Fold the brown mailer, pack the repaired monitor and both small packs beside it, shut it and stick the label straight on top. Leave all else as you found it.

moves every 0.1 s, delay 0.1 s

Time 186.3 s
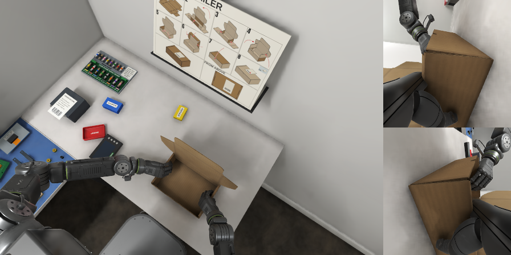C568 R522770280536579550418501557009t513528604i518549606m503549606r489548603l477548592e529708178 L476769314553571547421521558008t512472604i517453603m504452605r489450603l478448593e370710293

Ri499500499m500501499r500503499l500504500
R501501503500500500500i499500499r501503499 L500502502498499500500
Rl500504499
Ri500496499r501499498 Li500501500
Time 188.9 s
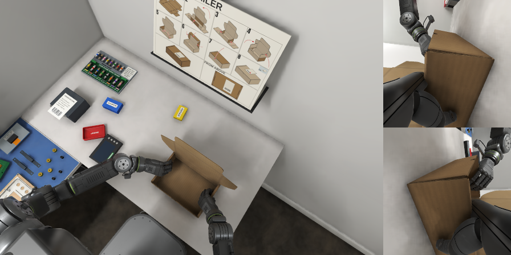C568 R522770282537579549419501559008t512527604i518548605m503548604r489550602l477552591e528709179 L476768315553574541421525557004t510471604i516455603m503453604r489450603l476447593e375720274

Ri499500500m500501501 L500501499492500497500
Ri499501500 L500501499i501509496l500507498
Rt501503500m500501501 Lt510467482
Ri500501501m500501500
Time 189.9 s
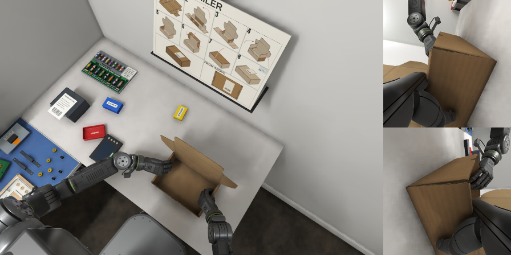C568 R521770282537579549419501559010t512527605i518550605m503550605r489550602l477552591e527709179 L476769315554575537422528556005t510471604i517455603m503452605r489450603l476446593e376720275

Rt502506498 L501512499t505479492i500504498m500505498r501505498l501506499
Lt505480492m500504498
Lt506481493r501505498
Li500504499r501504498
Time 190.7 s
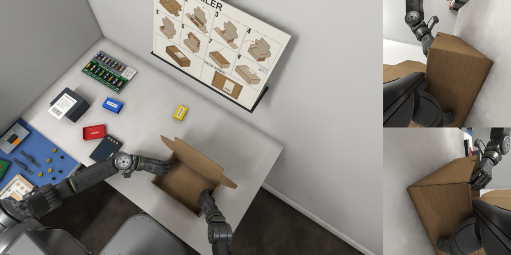C568 R521770282537579549419501559009t513528604i518550605m503550605r489550602l477552591e527709179 L475770315552577536421527555005t507470604i517454604m503452605r489449603l475446593e376720275

Lt506485495i500503499m500503499l501504499
L501510500t503494498i500501499m500501499r500501500l501502500
L502511500t500501500i501500500m500499500r501500500l500499500
L502512500t500501500i500499500m500499500r500499500l500499500
Rt501507498 L501513500t500501500i500498500m500498500r500498500l500498500
Lt501501500i500497500m500497500r500497500l500498500
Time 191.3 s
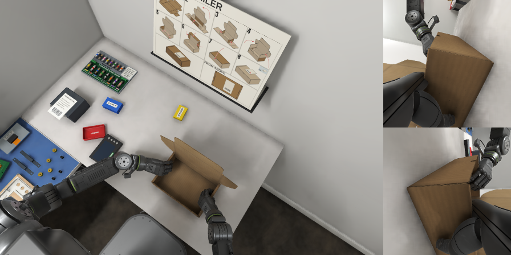C568 R522770282537579549419501559009t513528604i518550605m503550605r489550602l477552591e527709179 L476770314552578536421528555009t506473604i518453604m503451605r490448603l476444593e377720276

Lt501504500i500495500m500495500r500495500l500495499
L501512501503500498500t504507500i500492501m500492500r500493499l501494499
Lt506507500i500492501
Lt505504500i500494501r500497500l501498500
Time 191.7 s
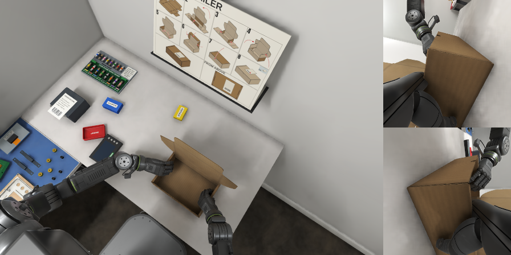C568 R521770282537579549419501559009t513529604i518550605m503550605r489550602l477552591e527709179 L476770314551578535421528554022t509479604i518445604m503443605r490442602l477438592e377720276

Rt501507499 Lt503501501m500498501l500501500
L501511501i500498501
hold
L501510501505500500500t501498500m500501500r500502500l500502500
R499500502 L501508501508501504500t501493498i500503499m500503499e503502495
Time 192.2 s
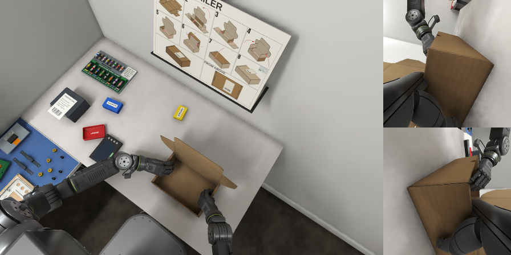C568 R521770281537579549419501559008t513529605i518550605m503550605r489550602l477552591e527709179 L476770314551578535421528554026t512480605i518442605m503441606r490441603l477439592e377720276

L501506502510501507500t500498500i500501500m500501500
Rt501507498 L501504501512501510500t500495499i500503499m500501499
L502502501513500511500t500492498i500504499m500502499
L502500501513500512500t500502500i500500501m500501500
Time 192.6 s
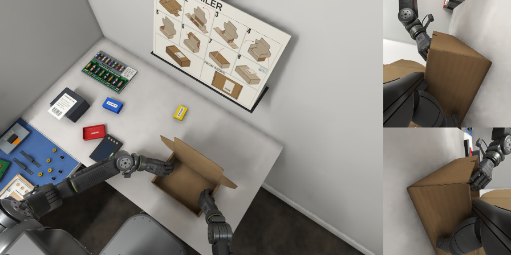C568 R521770282537579549419501559008t513530605i518550605m503550605r489550602l477552591e527709179 L475771314544580540419516557020t513476604i518444605m503443605r490442602l477441592e377721275

Rt500505498 L501497502511500510500i500499501m500500501
Lt499505501
Rt500504498m500499500 L500497500504500503500t500502501
L499498499
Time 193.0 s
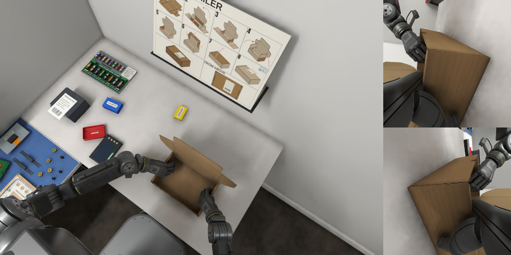C568 R521770282537579549419501559007t513531604i518550605m503551605r489551602l477552591e527709179 L476770316536580549418501558022t512478604i518444606m503443605r490443602l477441592e378721275

Rt500503498
Rt500503499i499499500
hold
Rt500502499 Le496495511
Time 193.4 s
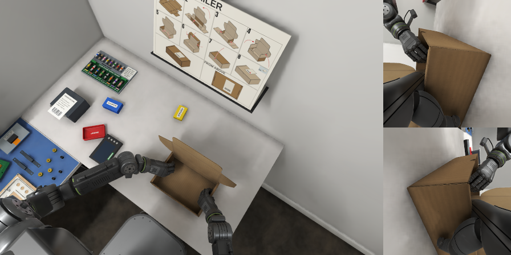C568 R521770282537579549419501559007t513530604i517550605m503551606r489551602l477552591e527709179 L475770315535579549419500558022t513478605i518444606m503443606r490443602l477441592e378721274

Rm500498499 Le490489525
Rt500502500i500498500 Le487483536
Rt500502500 L499500500e488480540
Rt500502500 L499500500500500500500e491478540
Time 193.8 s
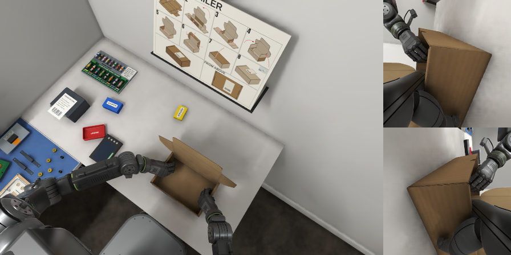C568 R521770282537579549419501559007t513530604i517550606m503550605r489551602l477552591e527709179 L476770316535579550418500558022t513478605i518444606m503443606r490443602l477441592e375717284

Ri501499499 Le494482531
Rt500502500 L498500499
Rt500501500
L499500499
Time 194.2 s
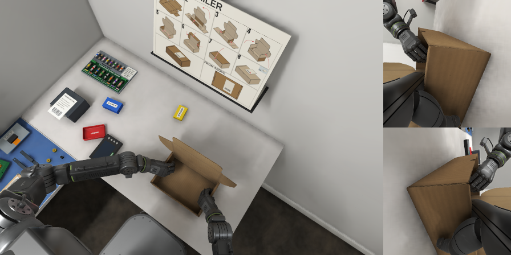C568 R521770282537579549419501559008t512530604i518550605m503550605r489551602l477552591e527709179 L475770316535579550418500558022t513478605i518444606m503443606r490443602l477441592e374713291

hold
Rm501499499
hold
R499499501500499500500t501496500i500505500m501504500r500504500l500505500 L498500499501499500500t500496499i500502499m500501499r500502500l500503500
R499499503500497499500t501494500i499506500m500505500 L496500499502498500500t501492498i500505499m500503499
R500499504t500505499i499498500m499499500r500494500l500495500 L495500499502498501500t500495500i500505500m500505500r500505500l500505500
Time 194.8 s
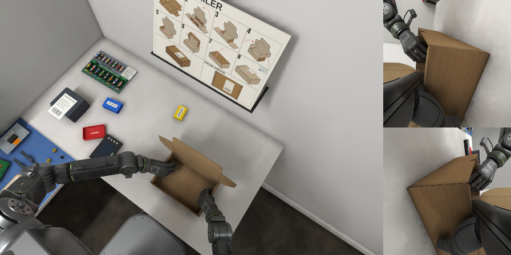C568 R521770282537579549419501558011t513528604i518552605m504551605r489552602l477554591e528709179 L475770316535579550418500557020t513477604i518445605m503444605r490443602l477442592e373713291

R499499503500497500500t500512497i499493499m499496499l500491500 Lr500506500l500506500
Rt501517495i500490498m500494499 Lt499499501i500504501m500504501r500506500l500506500
Rt500498500i500501500m500498500r500499499l500499500 Lt500497500i500505500m500505500r500506500l500506500
R500499499500500500500t500499500i500501500m500502501r500497499l500501500 Lt500495500i500506500m500506500r500506500l500506500
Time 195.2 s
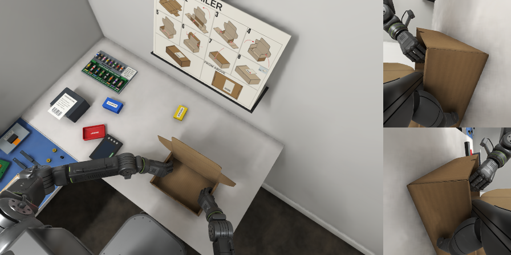C568 R521770284536579550417502556006t513530604i517549605m503549604r489548603l477548592e529709181 L474770316533579552417498556011t513473605i518450606m503449606r490450603l477449592e373713289

Rt500505499i500498500m500501501l500501500 Lt500499500i500506500m500506500r500506500l500506500
Rt501511497i500495499m500499500r501497499 Li500501500m500506500l500505499
Rt501513496i500493498m500497499r501496498 Lt501494498i500504498m501501499r500502499l500504499
Rr501495498 Lt501487496i499505497m501501498r500503499
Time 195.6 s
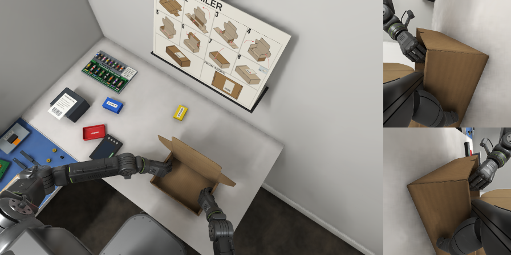C568 R521770283536579550417502556006t513531604i517549605m503550605r489549603l477549592e529709181 L474770316534579552417498556007t512473605i518453606m503454607r489454603l477455592e373713289

Rt501512496i500492497m500497498 Lt502483494i499507497m501502498l501500500
Lm500503498l501501500
Rm500497499 Li500507497r501504498
R500500495500501500500i499493498 L501500497i500508497
R502500486500503500500 L506500491500502499500
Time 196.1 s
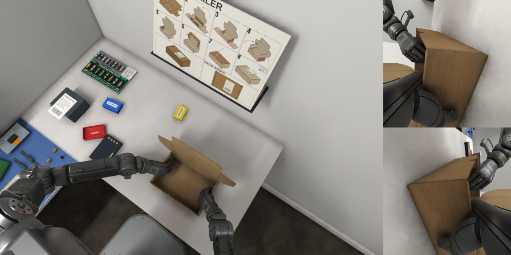C568 R521770283536579550417502556005t513531604i518549605m503549605r489548603l477549592e529709180 L474770316533579552418498556005t513471604i518454605m503453605r489454603l477455592e373713289

R505500478500505500500 L510499486500504499500
R506500474500506500500 L512499482500506500500
R506500477500505500500 L511499485500505500500
R504500485 L507499490
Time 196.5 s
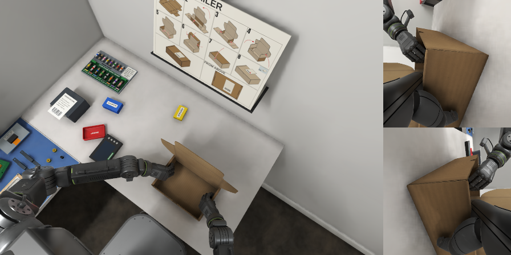C568 R523770276539579548420502561005t513531604i517549605m503549605r489548603l477549592e528708173 L478770311536579550421498561005t513471604i518454605m503453605r489454603l477455592e375714289

hold
hold
hold
hold
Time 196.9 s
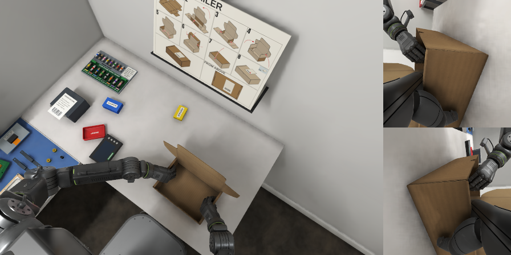C568 R524770274539579547421502561005t513531604i517549605m503549605r489548603l477549592e528707172 L479770310537578550421498562005t513471604i518454605m503453605r489454603l477455592e376714289

B501504496
B505516484
B510531469
B513541460
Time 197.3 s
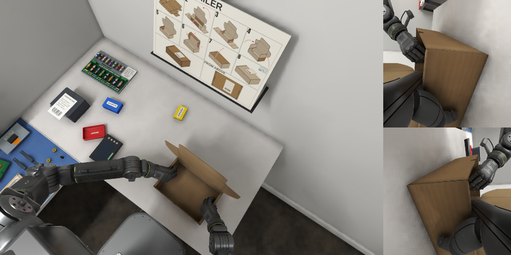C568 R523770274541579546424502565005t513531604i517549605m503549605r489548603l477549592e522707173 L480770312539578548424497565005t513471604i518454605m503453605r489454603l477455592e376714298

B513541461
B510533469
B505518483
hold
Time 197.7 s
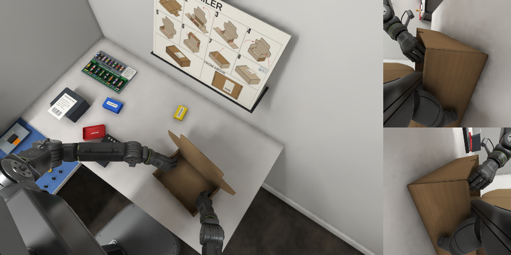C568 R520770280546579541431503572005t513531604i517549605m503549605r489548603l477549592e510707177 L480770322544579544431499572005t513471604i518454605m503453605r489454603l477455592e376714314

hold
hold
hold
hold
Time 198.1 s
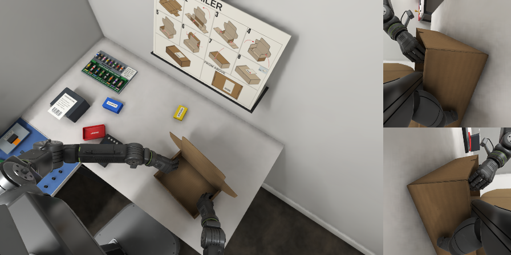C568 R521770278545579542430502572005t513531604i517549605m503549605r489548603l477549592e511707176 L481770319543578544431498572005t513471604i518454605m503453605r489454603l477455592e376714314

hold
hold
hold
Rt501511496m500499499r500496499 L500499499500500500500t501487496i499506498m500502499
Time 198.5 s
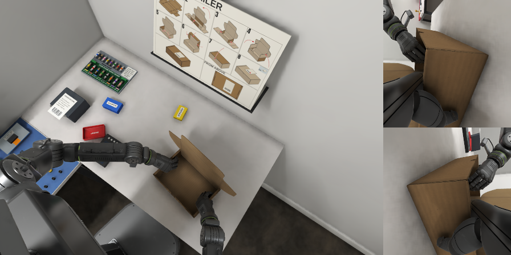C568 R520770279545579541430502572005t513531604i517549605m503549605r489548603l477549592e511707176 L481770320543578544431498572005t513471604i518454605m503453605r489454603l477455592e376714314

Rt501505499i500497499m500499500r500498499 Lt500494498i500503499m500501499r500502499l500501500
Rt500499500i500501500m500501500r501500500 Lt500501500i501500500m500499500r500499500l500499500
Rt500499500r500501500l500501500 Li500499500
Rt500498500i500502500m500502500r500502500l500502500 Lt500502500i500498500m500498500r500498500l500498500
